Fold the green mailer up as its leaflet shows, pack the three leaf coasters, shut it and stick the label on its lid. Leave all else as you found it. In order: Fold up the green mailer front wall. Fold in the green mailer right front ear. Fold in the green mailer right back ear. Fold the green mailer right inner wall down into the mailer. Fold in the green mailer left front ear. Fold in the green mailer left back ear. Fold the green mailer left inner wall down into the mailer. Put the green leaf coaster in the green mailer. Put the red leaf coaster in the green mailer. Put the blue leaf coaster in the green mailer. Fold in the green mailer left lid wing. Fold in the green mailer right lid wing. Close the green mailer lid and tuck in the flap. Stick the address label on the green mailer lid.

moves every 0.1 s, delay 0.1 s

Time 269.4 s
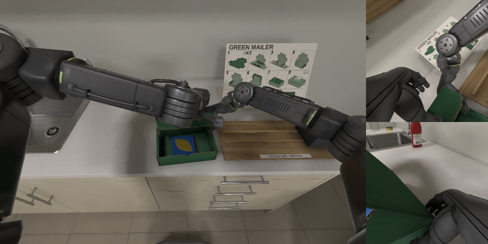C547 R524614349466581451442523578062t514502605i517576605m503576605r489577603l477578591e598564295 L517579332516595527470531410054t512494604i518427605m503427605r489426602l477425592e428528304 E500548

Rt489515499 L502536472506499498500e528492504
L501535478507499498500e528502506
L501533484508500497500t500501500e523514508
L500531491507500497500t500497500i499503500r500504500l500504500e518519508
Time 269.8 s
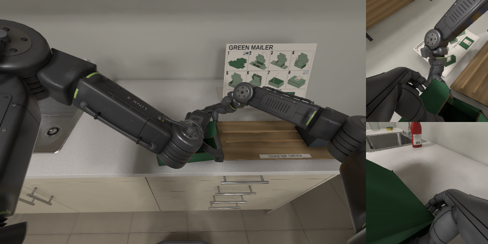C547 R524614349466581452442523578061t514503605i517577605m503576605r489577603l477578591e598564295 L518592323519591536472540413057t513496605i519426605m503426605r489426602l477425592e438526306 E500548

L499528499505499498500t500492500i499505500m500502500r500506500l500505500e520512505
Rt489513499 L498523507503499499500t499490500
Ri501499500 L498517512t497489500i500508501
Rt489513499 L498513517497500502500t497486500r500501500
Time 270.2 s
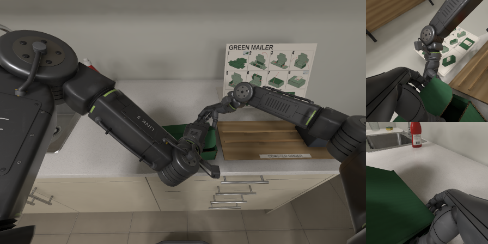C547 R524613350466581452442523578061t514503605i517577605m503576605r489577603l477578591e598564295 L518598323522588541474546415062t515500604i518424605m503426605r489431602l477430592e443529307 E500548

L498511520494500503500t496483500i500510501m501503500
Rt489512499 L497508521491501504500t496481500r500501500
Rt489511499 L498507521490501504500t495479499i500513500m501505500
Ri501496501 L498505516i500515500m500507500r501502500
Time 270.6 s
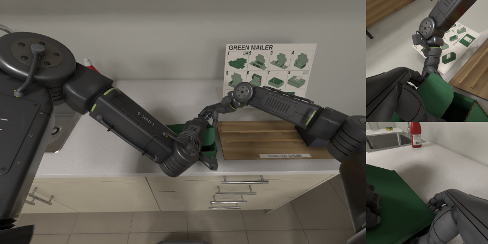C547 R524613350466581452442523579062t513503605i517579605m503576605r489577603l477578591e598564295 L517600328520590538472542414066t515501604i518420605m503423605r489429602l477430592e441530308 E500548

Ri501495501 L499505510494501502500t495478499i500516500
Rt489511499 Lt495479499i500518501m500509500
Lt496478499r500503500
Rt490511499i501495501 Lt496478499m500509500
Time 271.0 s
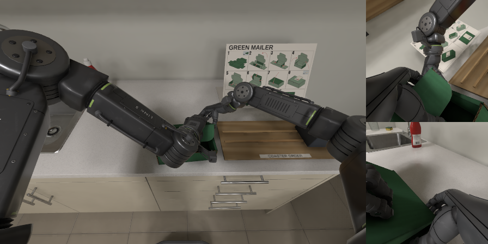C547 R524613350466581452442523579062t513503605i517577605m503576605r489577603l477578591e598564295 L517600331519592535472539412062t514497604i518421604m503424604r490429602l477430592e439529307 E500548

Lt497477498i500520500r500504500
Rt490510498 Lt497477498m500510500
Rt490510499i501496500 Lt497476498i501520500
Lr500504500
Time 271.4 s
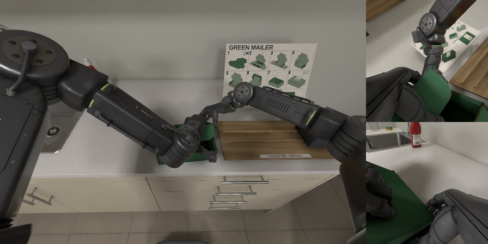C547 R524614350466581452442523579061t514502604i518576606m503576605r489577603l477578591e598564295 L517601330519592535472539412056t514494605i518423604m503426604r490431602l477430592e439529307 E500548

Lt496483498i500514500m500505500
Rt489510499 Lt495490499i500507500m500501500
Lt495495499i500504500m500499500r500500501
L498506501500500501500t495496500
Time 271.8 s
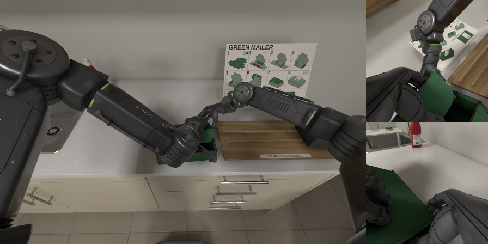C547 R524614350466581452442523579061t514502604i518576605m503576605r489577603l477578591e598564295 L517601330519593532471537412053t514494605i519427605m503429605r490433602l477430592e439529307 E500548

L498511499502500500500t496497500i499503501m500498501
L499515498504500499500t497498500i499502501
L499515497505500499500t497498500r500499500
R500503499i500497500 L499513496504500499500t496495500i500504500
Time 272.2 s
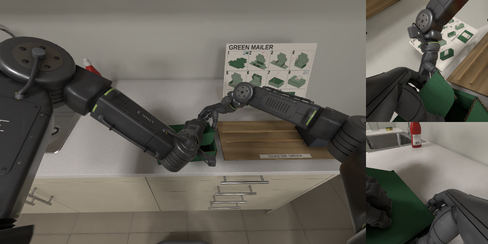C547 R524614349466581452442523578061t514502604i518576605m503576605r489577603l477578591e598564295 L517604329520591535472540413057t514496605i518426605m503427606r490433602l477430592e440532307 E500548

R501498499t489510499 L499510494503499499500t496492500i500505500m500501499e505510503
R505496499 L500508489r500501500e508508502
R510497500 L502507483500500500500t498492500m500502500e509506502
R510498499t495505500 L502509480t499494500i499506500e517498501
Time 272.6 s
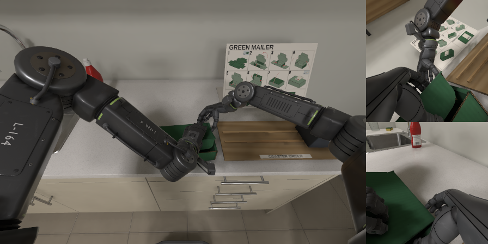C547 R525613349466581452442522578054t505509604i518574605m503576605r489577603l477578591e599563293 L517608325521590539473543414055t512494605i518426605m503427605r489431602l477430592e443536307 E500548

Rt500501500i500499500 L503511480502500500500t500494500i500506500m500503500l500501500e541479497
Rt506494501i500501500 L501516485504500499500t501496500i500507500m500504500l500503500e566465489
Rt508492501 L501520491505500499500t503499500i500508500m500506500l499505500e581463481
R502496501t507493500i500501500 L500524497504499499500t504504501i499508500m500506500l499506500e579475477
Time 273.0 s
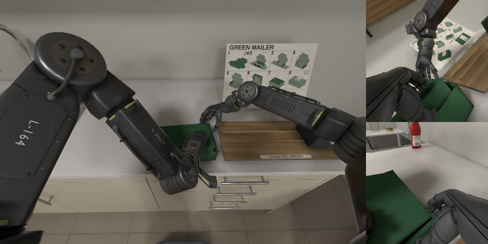C547 R527612349466581453442521579057t508506605i518576605m503576605r489577603l477578591e601563293 L518611320522588542473547416032t508475602i518431605m503429605r490433602l477433592e460526305 E500548

R504491504t504496500 L501525502503499500500m500506500l500505500e563493480
R505487506 L502523505l500504500e540505488
R506485507 L503520506t503518506
R504488506 L502514505t501524509i500501500
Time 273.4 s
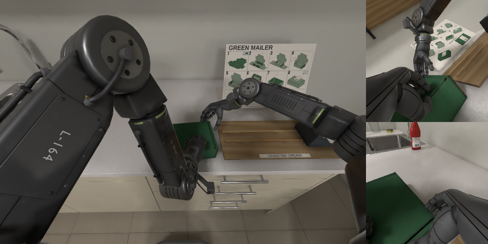C547 R528608351466581453442521579062t512503605i518576605m503577605r489577603l477578591e600562294 L518615321522586545474550417014t513460595i517436605m503432606r490433602l477439592e475522301 E500548

hold
R500496501 L500506501499500500500t500512502i500497500m500502501l500493500
R499498499 Lt500511500i500490500m500495501r500494500l500487500
Li500488500m500494501l501490500
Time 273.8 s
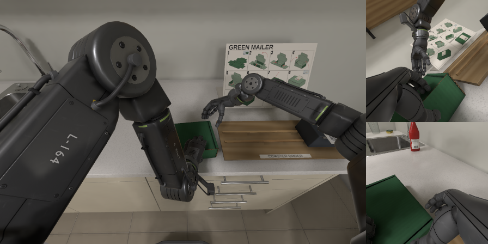C547 R529606351466581453442521578061t512502605i518576605m503576605r489577603l477578591e601561294 L518616321522586546474551418041t513486605i517435605m503432604r490433602l477435592e476523300 E500548

Lm500494502
Li500499500m500496502l500499500
hold
L499499499500500500500m500500502l500499500
Ll500498500
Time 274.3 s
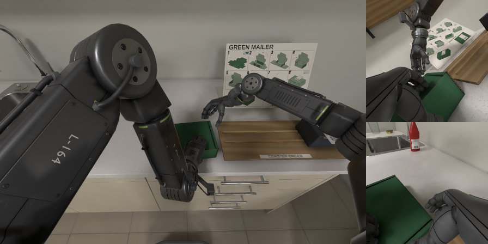C547 R529606351466581452442521578061t512502605i518576605m503576605r489577603l477578591e601561293 L518617320522586545474550417056t513494604i517426605m503424605r490427602l477427592e476524300 E500548

Lm500502501
Lm500503500
hold
Lm500503500
R497505498 L500502499499500500500m500504500
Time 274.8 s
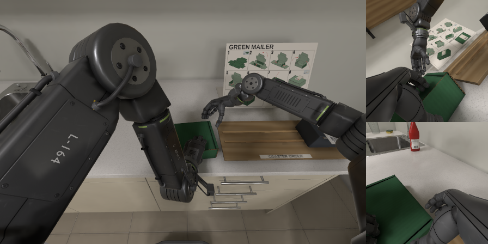C547 R529606351466581452442521578061t512502605i518576605m503576605r489577603l477578591e601560292 L518616320522586546474550418056t513494604i517426605m503425606r490427602l477425592e476524300 E500548

R495510498 L500504499m500504499
R496506499 L500504499498500500500
R499497501 Lm500506499
R501492501
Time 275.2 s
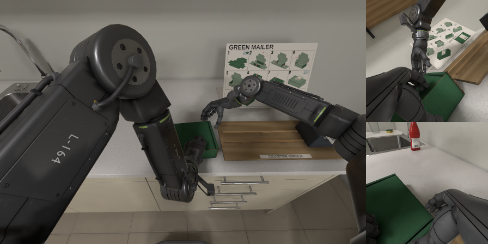C547 R528608351466581452442522578061t512502605i518576605m503576605r489577603l477578591e600561293 L518617320522586545474550417057t513494604i517426605m503423605r490427602l477425592e476524300 E500548

Li500501500m500508500
Lm501509500
hold
Lm501510500
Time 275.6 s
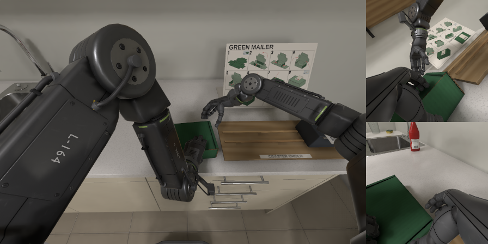C547 R528607351466581452442521578061t512502605i518576605m503576605r489577603l477578591e600561293 L518617320522586545474550417056t513494604i518427605m503424605r490427602l477425592e476524300 E500548

Li501501500m500511500
hold
Lm500512500
R499500500
Lm501513500
R499500500
Li499500500m501514499
hold
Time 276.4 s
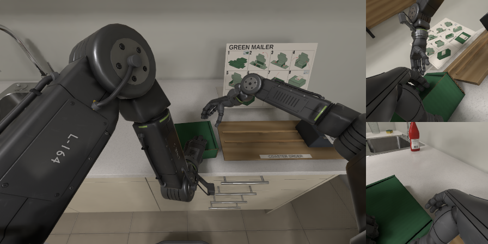C547 R528607351466581452442521578061t512502605i518576605m503576605r489577603l477578591e600561293 L518617320522586545474550417055t513494604i518427605m504424605r490427602l477425592e476524300 E500548

Lm500514499
Lm500515499
R511495497505504500500t500505500i500495500m500495500r500496500l500496501 L499502499t500495500i500505500m500509500r500505500l500505500
R534485490516511499500t500510500i500489500m500489500r500490500l500491501 L499500499499500500500m500506500e502497498
R557475484527518499500t500511500i500488500m500488500r500489500l500488501 L499495499e499494498
R570468478534521500500t500502500i500499500m500499500r500494500l500494500 L500489498e492491500
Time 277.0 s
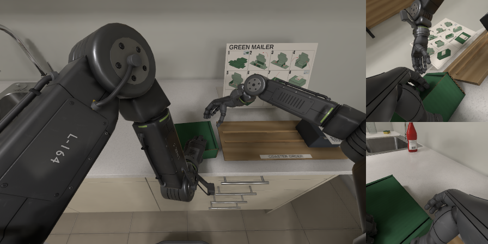C547 R532606350464584459446517582052t512507605i518571605m503572605r489573603l477573592e605560289 L518616320522586545474550417050t513491604i517430605m504425605r490429602l477429592e476523299 E500548

R573468475535521500500t501514498i500493499m500497499r500495500l500495500 L495482499498501501500m500505500e475487504
R573471473535521500500t500502500i500497500m500496500 L484479501494505504500t500497500i500502500m500499500e454480506
R572480471532519499500t500503500m500495500l500498500 L473478503491508507500t500491500i500505500m500501500e438474504
R573492468529516498500t500504500i500498500m500499500 L468478503488510509500t499500500i501500500m500502500e429473499
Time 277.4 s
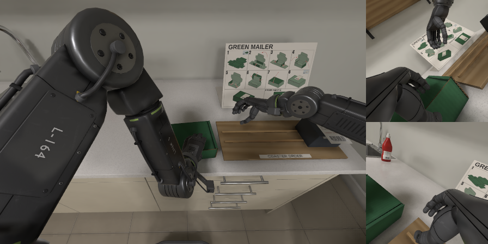C547 R556596345460591505469481593033t513518604i518563605m503565605r489564603l477565592e625554261 L516612321521588543472547417045t513489604i517432605m503431605r490432602l477430592e469519300 E500548

R571502465525513496500t501518496i500491498m500497499 L468479503488510510500t500503500i500498500e430475494
R566508465520510496500t500499500i499500500m500499500 L471482504489511509500e435480490
R560510466517509496500i500503501 L474484505491511508500t500502500i500499500e443484488
R560512467517509496500i500505501m500501501 L474487508491512507500e448488485
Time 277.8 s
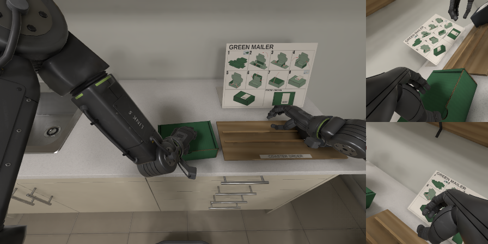C547 R585594334468584543484450585024t513524603i517559605m503562605r489563603l477564592e631549228 L505605322515595527456530416044t513489604i517432605m503432605r490432602l477430592e441509298 E500548

R564514466519510496500 L472489512491514507500e452489483
R568516463520510496500 L471491515491516507500e457491482
R570517462521511496500 L470493517492518508500e463494483
R571516462521512495500 L470494518492518508500e467499486
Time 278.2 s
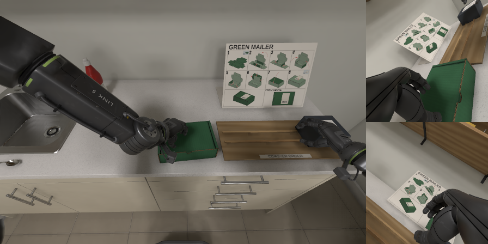C547 R605598325477575562490435575033t513517604i518562605m503562605r489563603l477564592e627560210 L497601325510598516442519421044t512489604i518432605m503433605r490432602l477430592e429507294 E500548

R572517463521512495500 L471495518492519507500e469504489
R566518475521511496500 L473495517493517506500e474506492
R556520492519510498500 L478495516494515505500e480507495
R548520508518509499500 L481495515495513504500e485508497
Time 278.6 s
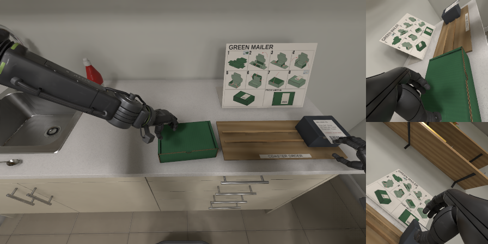C547 R630603314489558581495419558034t513516604i518562605m503562605r489563603l477564592e617576198 L487600331503600505426506433044t512489604i518432605m503433605r490432602l477430592e418507290 E500548

R534516512514507499500e489541528 L488496510496511503500e489508499
R519509508 L493497504498507501500
hold
hold
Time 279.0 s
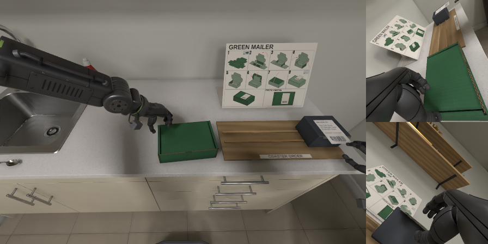C547 R643608317497543590498410543034t513516604i518562605m503563605r489563603l477564592e613590206 L482599335500600500418500443044t512489604i518432605m503433605r490432602l477430592e413510288 E500548

R500498498500501500500
hold
hold
R499499501t500501500m500499500r500499500
